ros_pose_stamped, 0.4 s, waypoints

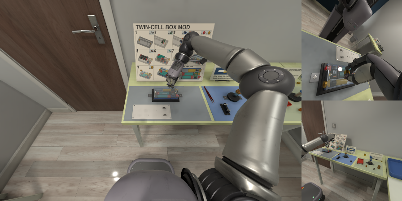R 484 -104 84, -4 3 -100, -76 64 5, 6, tips 12 27 105, 21 46 106, 5 45 105, -8 36 47. Base. Camera 124 2 456, 58 1 -82, 1 -100 0
pose: {position: {x: 0.4837, y: -0.1039, z: 0.0843}, orientation: {x: 0.422, y: -0.906, z: -0.022, w: 0.010}}
gripper: {position: 0.0060}
thumb: {thumb_x: 0.0116, thumb_y: 0.0271, thumb_z: 0.1047}
index: {index_x: 0.0206, index_y: 0.0461, index_z: 0.1056}
middle: {middle_x: 0.0050, middle_y: 0.0452, middle_z: 0.1051}
ring: {ring_x: -0.0084, ring_y: 0.0362, ring_z: 0.0472}
base: {forward: 0.0000, left: 0.0000, turn_left: 0.000}

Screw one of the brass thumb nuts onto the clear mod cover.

pose: {position: {x: 0.4835, y: -0.1043, z: 0.0843}, orientation: {x: 0.422, y: -0.906, z: -0.023, w: 0.010}}
gripper: {position: 0.0000}
thumb: {thumb_x: 0.0132, thumb_y: 0.0385, thumb_z: 0.1015}
index: {index_x: 0.0186, index_y: 0.0386, index_z: 0.1027}
middle: {middle_x: 0.0048, middle_y: 0.0406, middle_z: 0.1030}
base: {forward: -0.0029, left: 0.0218, turn_left: 0.000}
